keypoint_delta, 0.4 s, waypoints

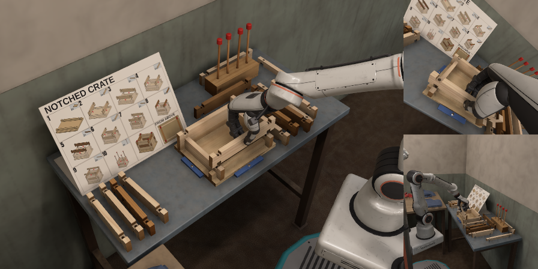R 128 1009 963, 3 100 -3, -64 4 76, 10, tips 21 50 176, 34 82 178, 9 82 178, -15 60 80, -31 59 72. Base. Camera 1925, 0 72 69, 100 0 0

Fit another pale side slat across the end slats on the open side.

R500509500493501509506500494t503525491i497487495m499487494r500500500l501500500 B500500500
